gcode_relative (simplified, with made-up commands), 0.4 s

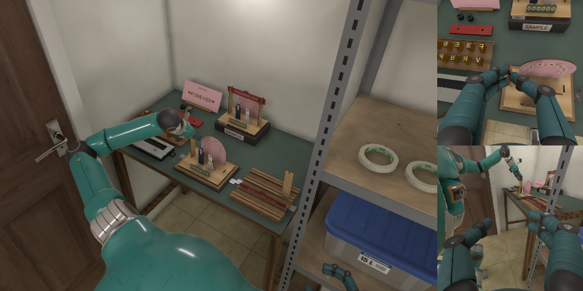R 299 -238 112, 26 96 -9, 97 -26 3, 60, tips 0 -39 145, 12 38 146, -12 38 146. L 570 377 132, 62 14 -77, 7 -99 -12, 0, tips 0 7 144, 12 -7 147, -12 -7 146. Base. Camera -193 -252 951, 62 41 -66, 55 -83 0

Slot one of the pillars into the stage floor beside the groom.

T1 G91 G1 X0.0 Y0.0 Z0.0 A0.0 B0.0 C0.0 S60.6
T2 G91 G1 X-0.2 Y-3.5 Z0.8 A1.8 B0.0 C0.0 S0.0
